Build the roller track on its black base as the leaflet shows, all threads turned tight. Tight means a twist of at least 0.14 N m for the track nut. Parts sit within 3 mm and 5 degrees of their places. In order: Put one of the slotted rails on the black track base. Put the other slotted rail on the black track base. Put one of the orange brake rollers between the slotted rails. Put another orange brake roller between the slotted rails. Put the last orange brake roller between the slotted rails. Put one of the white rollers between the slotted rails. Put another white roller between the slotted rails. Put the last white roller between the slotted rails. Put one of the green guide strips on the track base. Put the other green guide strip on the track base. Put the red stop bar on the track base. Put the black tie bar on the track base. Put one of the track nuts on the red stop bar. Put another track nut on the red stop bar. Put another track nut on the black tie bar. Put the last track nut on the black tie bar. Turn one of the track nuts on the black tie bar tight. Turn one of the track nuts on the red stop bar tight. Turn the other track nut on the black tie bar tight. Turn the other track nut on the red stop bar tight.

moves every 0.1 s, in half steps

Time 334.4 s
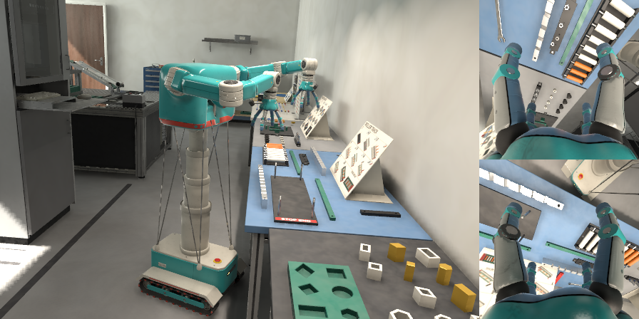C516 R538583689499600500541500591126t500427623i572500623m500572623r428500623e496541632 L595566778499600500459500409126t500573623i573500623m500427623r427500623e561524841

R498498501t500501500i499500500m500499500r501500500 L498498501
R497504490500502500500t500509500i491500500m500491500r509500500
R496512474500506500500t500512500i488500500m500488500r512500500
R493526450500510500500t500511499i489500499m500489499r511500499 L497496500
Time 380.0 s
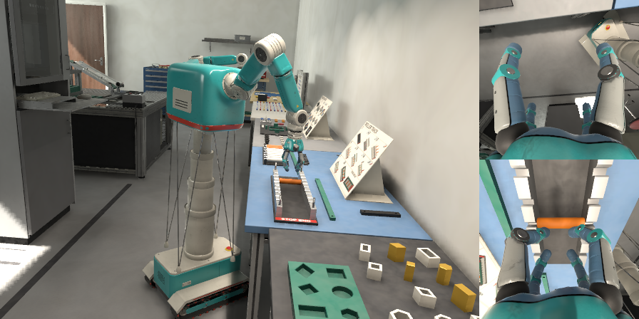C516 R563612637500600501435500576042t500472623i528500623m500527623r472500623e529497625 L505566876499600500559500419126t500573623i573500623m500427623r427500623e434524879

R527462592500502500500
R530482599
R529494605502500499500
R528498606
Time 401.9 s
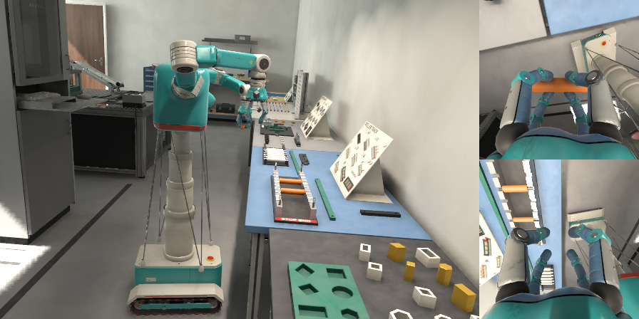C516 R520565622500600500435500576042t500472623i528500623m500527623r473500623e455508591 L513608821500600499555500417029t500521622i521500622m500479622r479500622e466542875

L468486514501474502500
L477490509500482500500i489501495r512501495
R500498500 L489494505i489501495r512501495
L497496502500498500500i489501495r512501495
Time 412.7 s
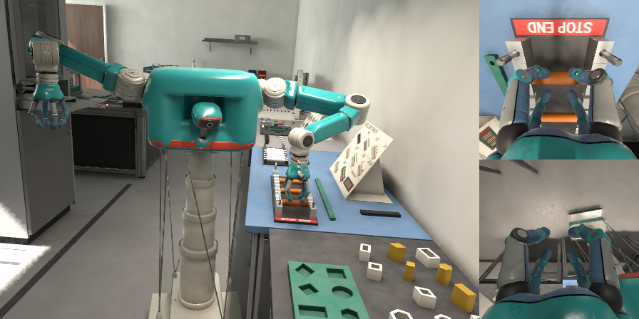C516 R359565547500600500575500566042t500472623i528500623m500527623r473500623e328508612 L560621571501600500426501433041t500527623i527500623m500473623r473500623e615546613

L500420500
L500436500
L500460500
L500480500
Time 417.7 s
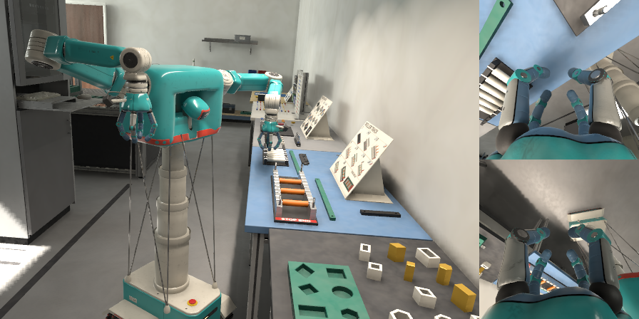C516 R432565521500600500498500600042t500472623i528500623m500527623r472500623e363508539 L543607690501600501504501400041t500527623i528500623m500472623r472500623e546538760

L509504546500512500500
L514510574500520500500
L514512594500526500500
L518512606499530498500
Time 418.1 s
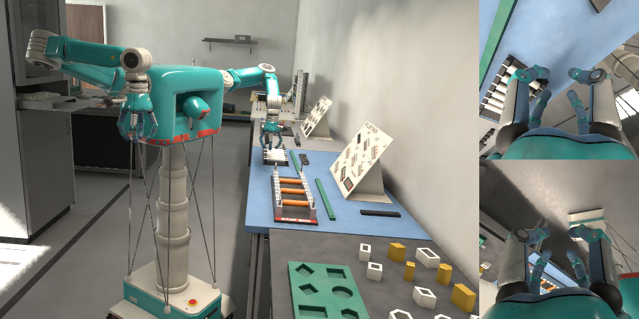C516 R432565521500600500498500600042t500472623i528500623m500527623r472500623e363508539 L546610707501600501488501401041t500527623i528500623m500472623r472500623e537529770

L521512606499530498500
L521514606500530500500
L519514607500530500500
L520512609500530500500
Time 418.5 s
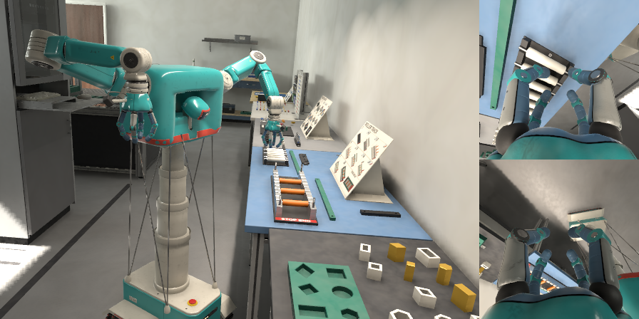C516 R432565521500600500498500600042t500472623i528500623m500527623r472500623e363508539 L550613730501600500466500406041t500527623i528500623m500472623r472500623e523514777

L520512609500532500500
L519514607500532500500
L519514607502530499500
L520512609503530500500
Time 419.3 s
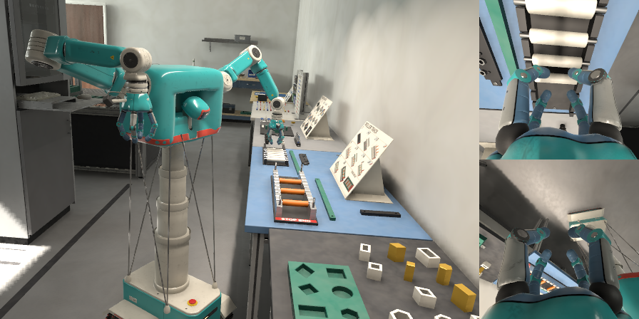C516 R432565521500600500498500600042t500472623i528500623m500527623r472500623e363508539 L558620774499600500430500429041t500527623i528500623m500472623r472500623e516507778

L511506552502516499500
L504502526500508500500
L501498509
hold
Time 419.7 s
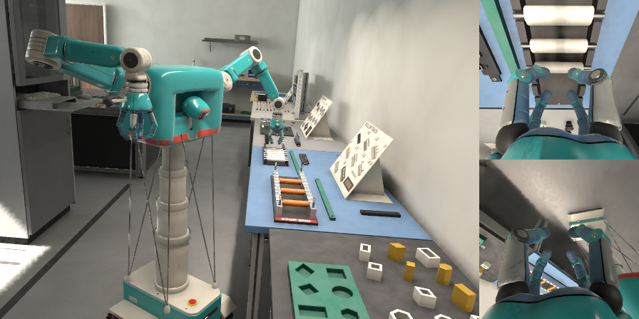C516 R432565521500600500498500600042t500472623i528500623m500527623r472500623e363508539 L559621779500600500426500433041t500527623i528500623m500472623r472500623e517508779

hold
hold
hold
hold
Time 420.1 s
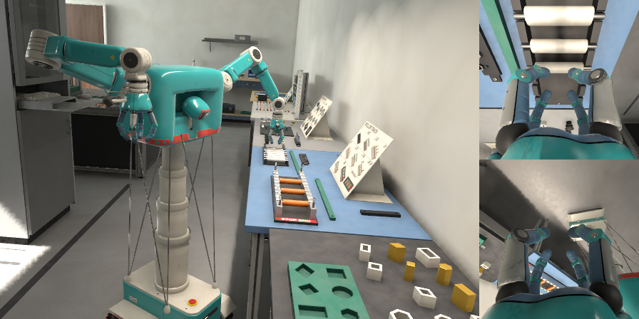C516 R432565521500600500498500600042t500472623i528500623m500527623r472500623e363508539 L560621779500600500426500433041t500527623i528500623m500472623r472500623e517508778

L499498498
hold
hold
hold
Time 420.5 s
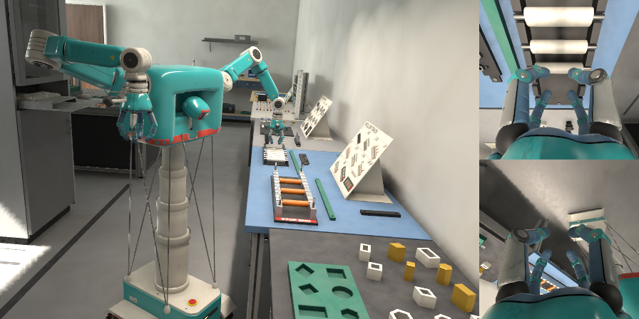C516 R432565521500600500498500600042t500472623i528500623m500527623r472500623e363508539 L559621778500600500426500433041t500527623i528500623m500472623r472500623e517508778

L500512497
L501526494
L502536493
L502536496
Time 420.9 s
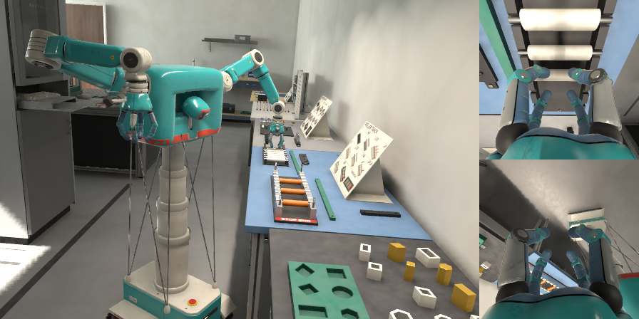C516 R432565521500600500498500600042t500472623i528500623m500527623r472500623e363508539 L560627777500600500426499433041t500527623i528500623m500472623r472500623e519512779

L499532498
L498526501t500496500i496500500m500504500r504500500
L500518500t500495500m500505500r505500500
L500508500t500495500i495500500m500505500
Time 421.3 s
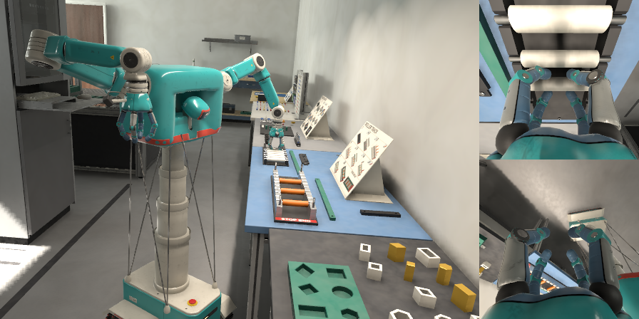C516 R432565521500600500498500600042t500472623i528500623m500527623r472500623e363508539 L560633777499600500426500433034t500524623i525500623m500476623r476500623e522517779

L500502500t500496499i495500499m500505499r505500499
Lt500492496i488500495m500512495r512500495
Lt500489495i485500493m500516493r516500493
Lt500492497i488500495m500512495r512500495
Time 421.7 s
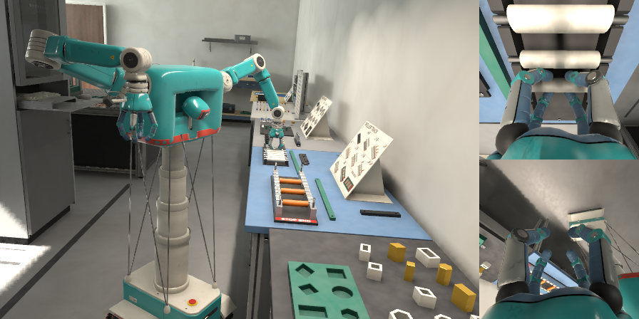C516 R432565521500600500498500600042t500472623i528500623m500527623r472500623e363508539 L560633777500600500426500433029t500521622i521500622m500479622r478500622e522517779

Li490500496r511500496
Lm500510496r510500496
L500494500t500494497i491500496
L500476500498500501500i491500497m500509496r509500496
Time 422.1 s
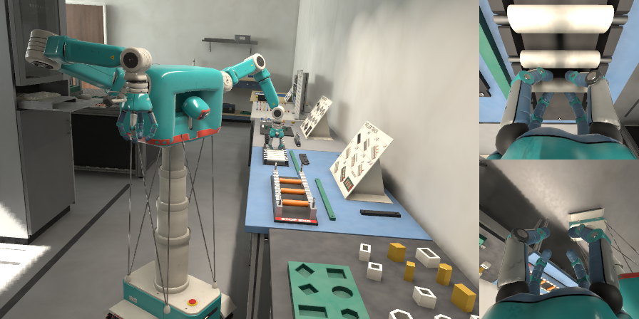C516 R432565521500600500498500600042t500472623i528500623m500527623r472500623e363508539 L560632777499600500426499433029t500521622i522500622m500479622r478500622e522517779

L500454500i492500497
L500426497
L499408488t500492497i489500495m500511495r511500495e457442499
L501408467t500490496i486500494m500514494r514500494
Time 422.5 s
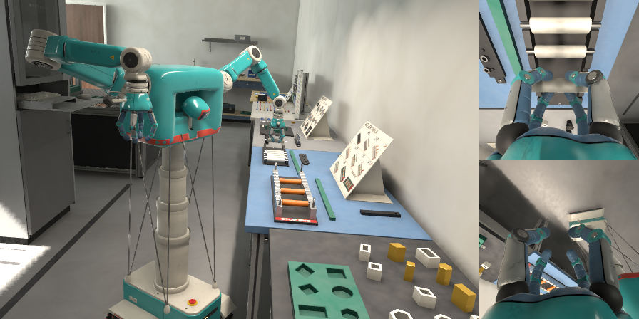C516 R432565521500600500498500600042t500472623i528500623m500527623r472500623e363508539 L560616775499600500426499433029t500521622i521500622m500479622r478500622e516507778

L500420443t500489495i484500493m500516493r516500493
L503446419t500488495i483500492m500517492r517500492
L505470402t500489495i484500493
L505488395i485500493
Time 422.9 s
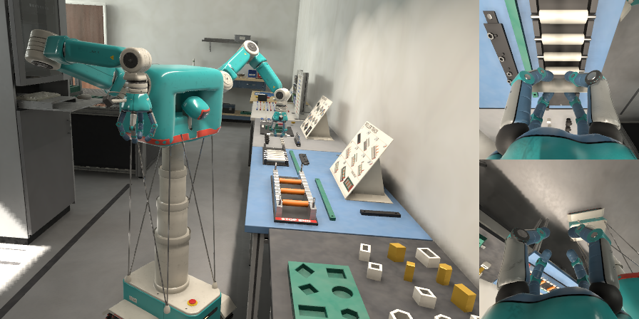C516 R432565521500600500498500600042t500472623i528500623m500527623r472500623e363508539 L561606757499600500426500433028t500521622i521500622m500479622r479500622e512502777

L504496393497500500500m500515493r516500493
L503498392t500490496i486500494r515500494
L503498392
L504498393498500501500
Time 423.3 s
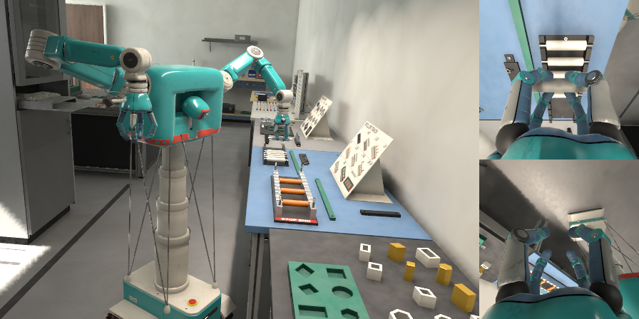C516 R432565521500600500498500600042t500472623i528500623m500527623r472500623e363508539 L561606734500600500426499433028t500521622i521500622m500479622r479500622e519508777

L504496393t500491496i487500495m500514494r514500494
L501496393m500513494
L501496393t500492496i488500495m500512495r513500494
L503496392r512500495
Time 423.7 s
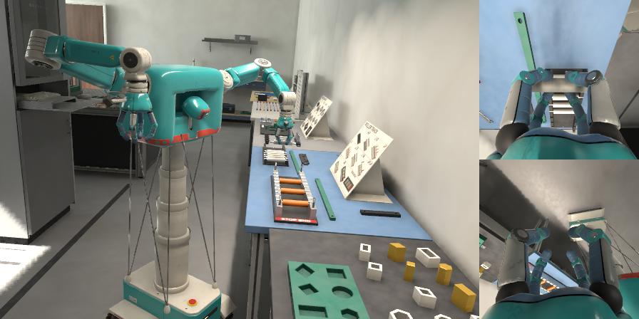C516 R432565521500600500498500600042t500472623i528500623m500527623r472500623e363508539 L562606711499600499426499433028t500521622i521500622m500479622r479500622e531523774

L504496393t500492497i489500495e567570446
L502498394e566564434
L502496394502500499500t500491496i487500494m500513494r513500494e563562424
L502496394e557558419
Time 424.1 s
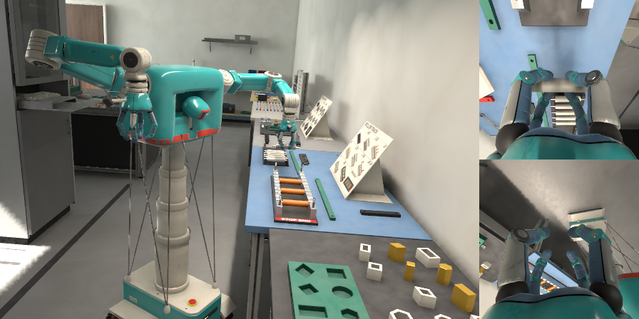C516 R432565521500600500498500600042t500472623i528500623m500527623r472500623e363508539 L563605688500600500426500433028t500521622i521500622m500479622r479500622e545537761

L502498394i488501495m500512495e551550411
L504498393e545540405
L502500394499500498500
L502506402
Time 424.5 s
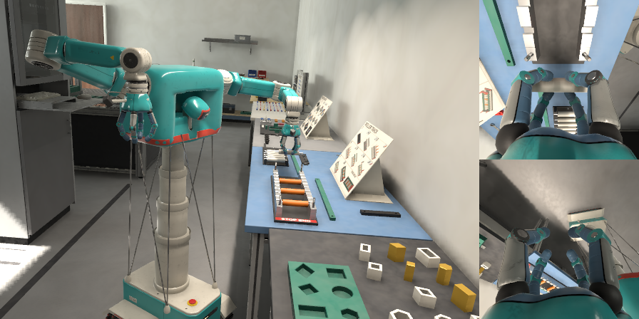C516 R432565521500600500498500600042t500472623i528500623m500527623r472500623e363508539 L564606666500600500426500433028t500521622i521500622m500479622r479500622e555547740

L502514412
L500524433
L500532456
L500538476
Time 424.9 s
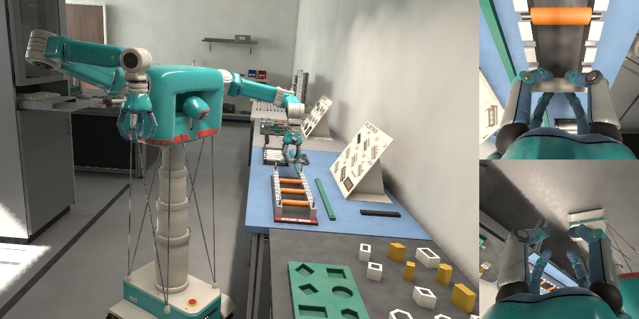C516 R432565520500600500498500600042t500472623i528500623m500527623r472500623e363508539 L564612652500600500426500433028t500521622i521500622m500479622r479500622e558553726

L501542487
L500540493
L498534497
L498520501
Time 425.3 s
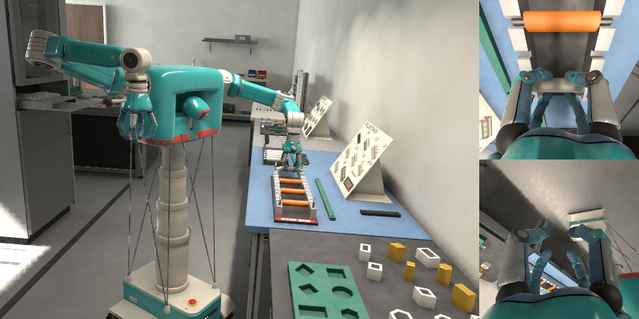C516 R432565520500600500498500600042t500472623i528500623m500527623r472500623e363508539 L564621651500600500426500433028t500521622i521500622m500479622r479500622e557557723

hold
hold
hold
hold
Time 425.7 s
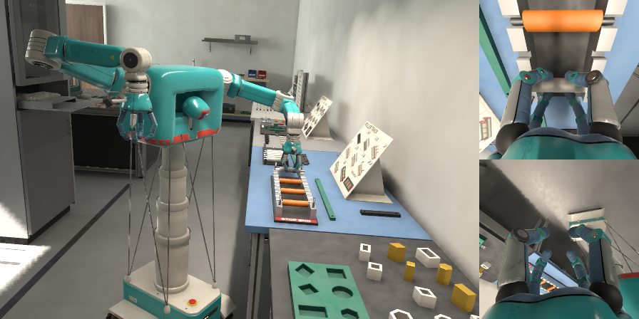C516 R432565521500600500498500600042t500472623i528500623m500527623r472500623e363508539 L564621651500600500426500433028t500521622i521500622m500479622r479500622e557558723

L498496501
Lt500492496i489501495m499512495
L497496502i489501495m499512495
hold
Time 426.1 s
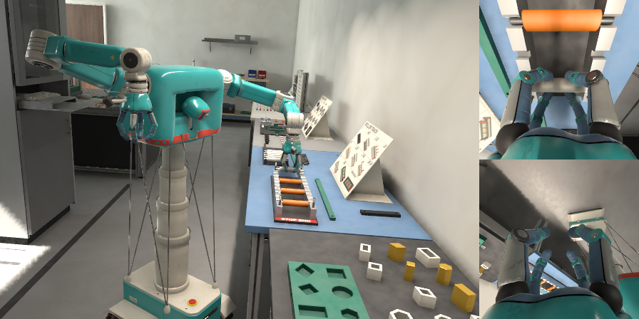C516 R432565521500600500498500600042t500472623i528500623m500527623r472500623e363508539 L564621651500600500426500433029t500521622i521500622m500479622r479500622e557558723

Lt500491496i487501494m499513494r514501494
Lt500490496i485501494m499515494r515501493
L500498500i485501493m499515493r516501492
L499506498i485501493m499515493r516501492
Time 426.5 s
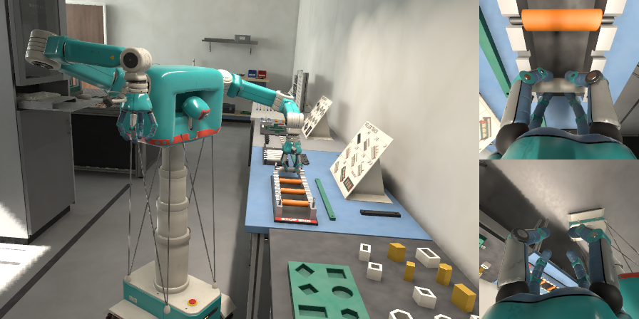C516 R432565521500600500498500600042t500472623i528500623m500527623r472500623e363508539 L564621651500600500426500433028t500521622i521500622m500479622r479500622e557558723

L497514500i486501494r515501493
L497518500
L499518498i486501494m499514494r514501494
L499518498
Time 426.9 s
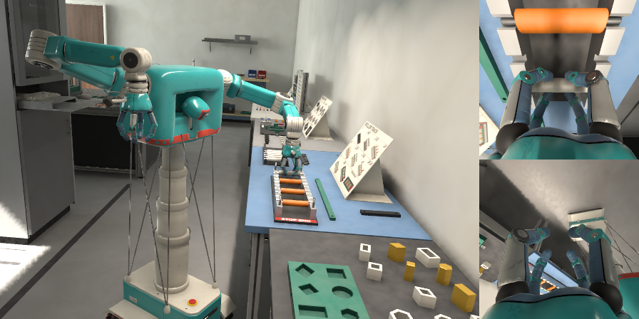C516 R432565521500600500498500600042t500472623i528500623m500527623r472500623e363508539 L564625651500600500426500433028t500521622i521500622m500479622r479500622e557560722

L498516501i487501494m499513494r514501494
L498508501
Lt500491496i488501495m499513494r513501494
Li488501495m499513494r513501494
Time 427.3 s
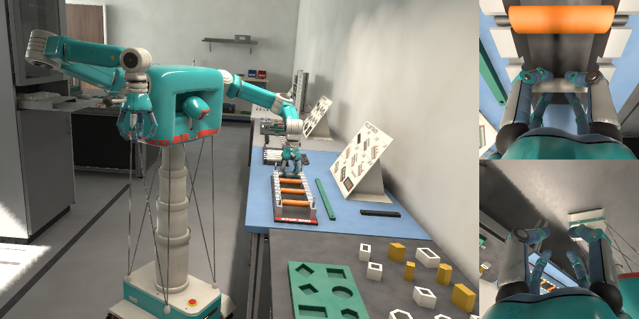C516 R432565521500600500498500600042t500472623i528500623m500527623r472500623e363508539 L564627651500600500426500433028t500521622i521500622m500479622r479500622e556561722

Li488501495m499513494r513501494
Lt500493497i491501496m499510496r510501496
Lt500498499i497500499m500503499r504500499
Lt500501500i501500500m500499500r499500500
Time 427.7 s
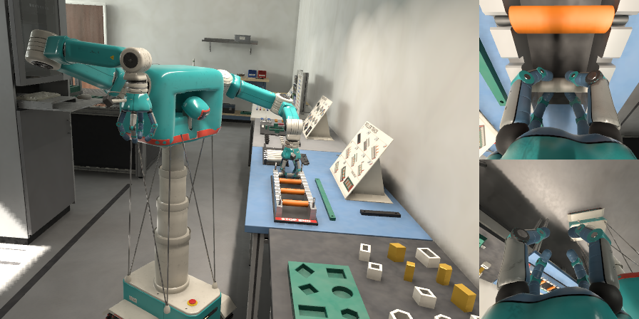C516 R432565521500600500498500600042t500472623i528500623m500527623r472500623e363508539 L564627651500600500426500433030t500522622i522500622m500478622r478500623e556561722

Lt500502500i502500500m500498500r498500500
Lt500503500i503500500m500497500r497500500
hold
Lt500502500i502500500m500498500r498500500
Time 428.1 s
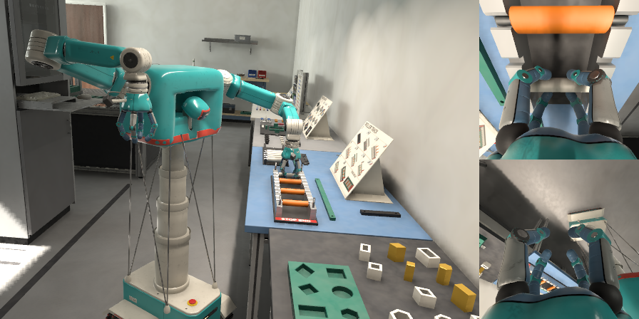C516 R432565521500600500498500600042t500472623i528500623m500527623r472500623e363508539 L564627651500600500426500433036t500525622i525500622m500475623r475500623e556561722

Li501500500
L498492501t500501500i501500500m500499500r499500500
L498476501t500502500i502500500m500498500r498500500
L499456508t500502501i502500501
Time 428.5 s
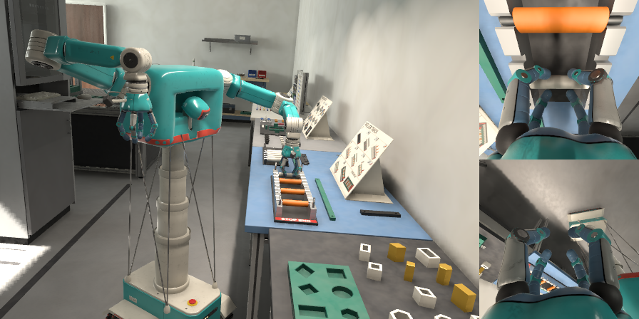C516 R432565521500600500498500600042t500472623i528500623m500527623r472500623e363508539 L564624651500600500426500433039t500527622i526500622m500473623r473500623e557560723

L499448536
L497454567
L494472594
L495488605m500499501
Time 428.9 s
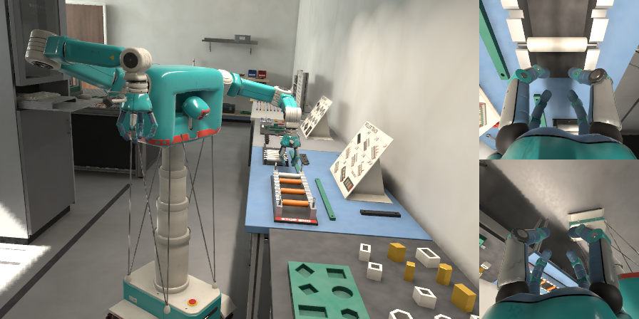C516 R432565521500600500498500600042t500472623i528500623m500527623r472500623e363508539 L563617666501600500426500433041t500528623i528500623m500473623r473500623e556553736

L496498610
L496500610
L494498611
L495496608
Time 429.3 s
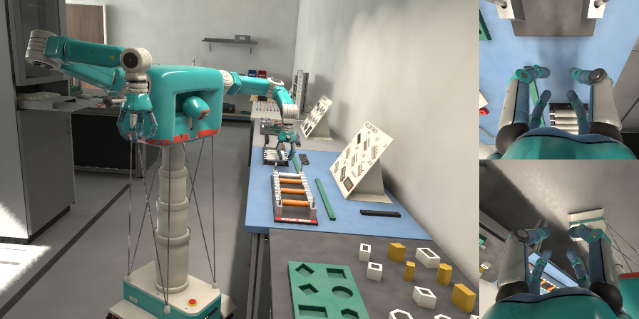C516 R432565521500600500498500600042t500472623i528500623m500527623r472500623e363508539 L562617690501600500426500433042t500528623i528500623m500472624r473500623e548545756

L495498608
L496498610
L494498611
L494498611
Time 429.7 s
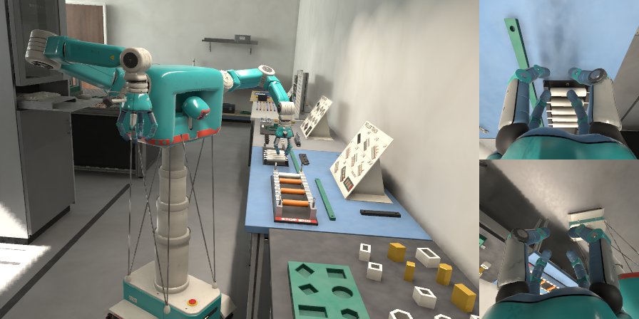C516 R432565521500600500498500600042t500472623i528500623m500527623r472500623e363508539 L561617713500600500426500433042t500528623i528500623m500472624r473500623e536531771

L496498610501498502500
L496498610
L494498611
L494498611
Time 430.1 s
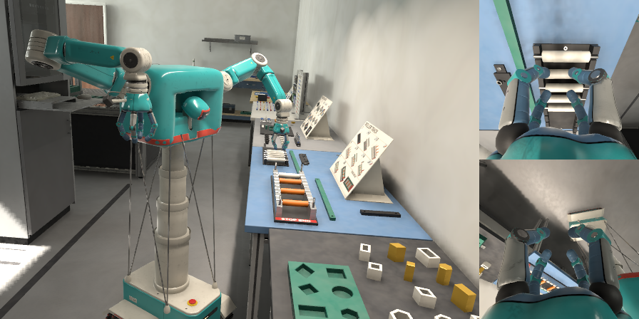C516 R432565521500600500498500600042t500472623i528500623m500527623r472500623e363508539 L560617737500600500426500432042t500528623i528500623m500472624r473500623e525517777

L494498611
L496500610
L496500607
L495502598
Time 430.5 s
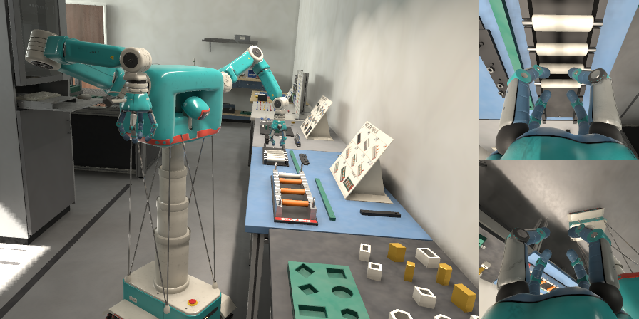C516 R432565521500600500498500600042t500472623i528500623m500527623r472500623e363508539 L559618760499600499427499432042t500528623i528500623m500472624r473500623e518508777

L495514568
L497524540
L499518516
hold
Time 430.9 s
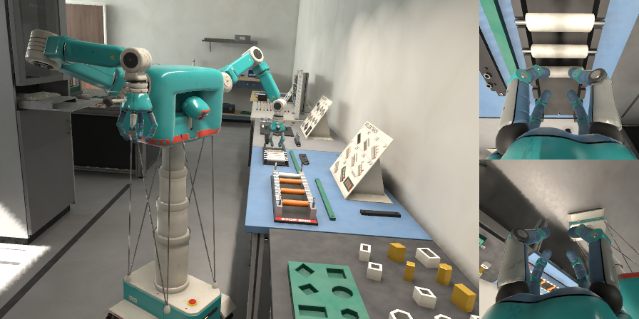C516 R432565521500600500498500600042t500472623i528500623m500527623r472500623e363508539 L559622767499600499427499432042t500528623i528500623m500472624r473500623e519509777

hold
hold
L498510501
L500524500501502502500
L500532500
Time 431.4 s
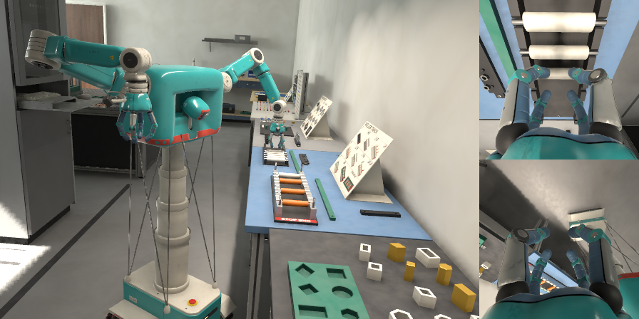C516 R432565521500600500498500600042t500472623i528500623m500527623r472500623e363508539 L559625767499600500426499433042t500528623i528500623m500472624r473500623e520511778

L500534500
L498530501
L498524501t500495500i496500500m500505500r503500501
L500516500t500494500i495500500m500506500r504500501
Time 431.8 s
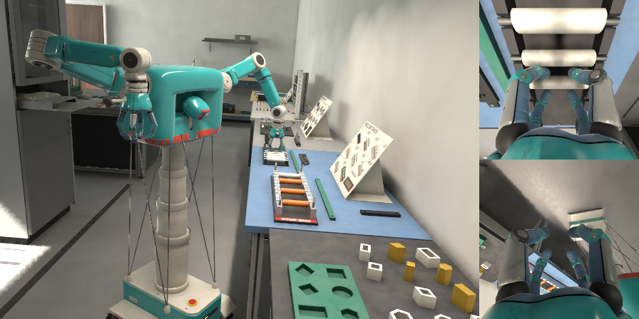C516 R432565521500600500498500600042t500472623i528500623m500527623r472500623e363508539 L559631767498600500426499433040t500527623i527500623m500472624r473500623e522516778

L500508500i495500500m500506500
Lt500497499i496500499m500505499r504500499
Lt500493497i491500496m500510496r510500496
Lt500492496i489500495m500512494r512500495
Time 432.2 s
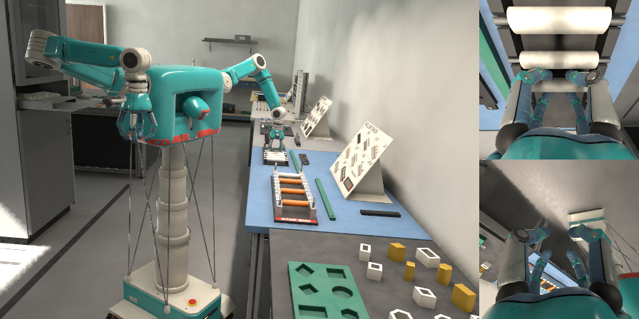C516 R432565521500600500498500600042t500472623i528500623m500527623r472500623e363508539 L559633767498600500426499433032t500522623i523500623m500477624r476500623e523517778

Lt500495498i493500497m500508496r507500497
Li495500498m500506497
Lt500495498i493500498m500508497
Lm500509497r508500497
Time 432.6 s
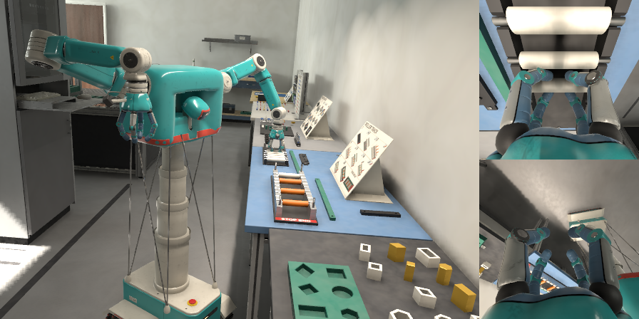C516 R432565521500600500498500600042t500472623i528500623m500527623r472500623e363508539 L559633767498600500426499433030t500521623i522500622m500478622r477500622e523517778

L500494500t500494498i492500497
L500476500
L500454500
L499426496
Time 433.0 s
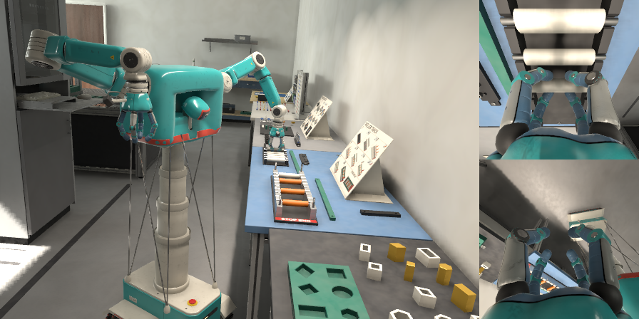C516 R432565521500600500498500600042t500472623i528500623m500527623r472500623e363508539 L559628767498600500426499433029t500521623i521500622m500478623r477500622e521514778

L499408488
L501406467e461444494
L500418443t500493497i491500496m500510496r509500496
L503444419
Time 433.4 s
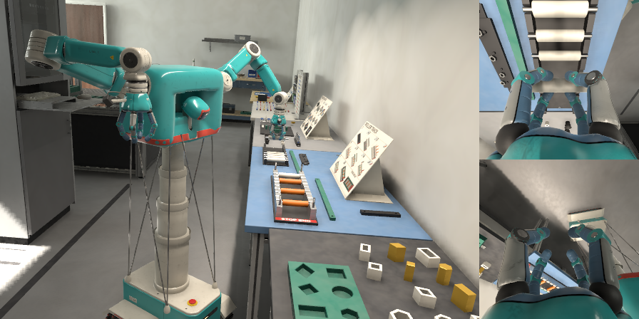C516 R432565521500600500498500600042t500472623i528500623m500527623r472500623e363508539 L559610760499600500426499433029t500521623i521500622m500478623r478500622e514502777

L504470403i491500497r509500497
L505486395
L505494392m500511496r510500497
L503498392
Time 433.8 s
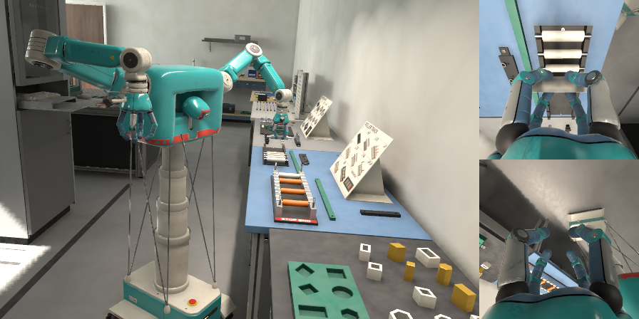C516 R432565521500600500498500600042t500472623i528500623m500527623r472500623e363508539 L560606739499600501426500433029t500521623i521500622m500478623r478500623e518506776

L503498392
L503498392m500509497r508500497
L503498392t500494498i492500497
L504498393t500495498i493500497m500508497r507500497
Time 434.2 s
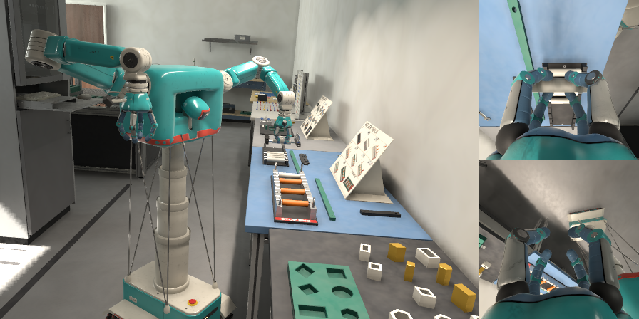C516 R432565521500600500498500600042t500472623i528500623m500527623r472500623e363508539 L561605716499600501426500433029t500521623i521500622m500478623r478500623e530523774

L504498393e568578450
L504498393i494500497m500507497r506500497
L503498392499500498500t500495498i494500498r506500498
L501498393
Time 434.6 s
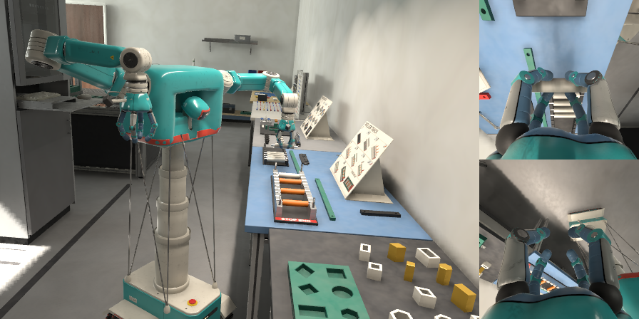C516 R432565521500600500498500600042t500472623i528500623m500527623r472500623e363508539 L562605693500600501426500433029t500521623i522500622m500478623r477500622e545539762

L501498396t500494497i492500497m500509496r508500497
L502496394
L501498393m500509497
L501498393t500493497i490501496m500510496r510501496
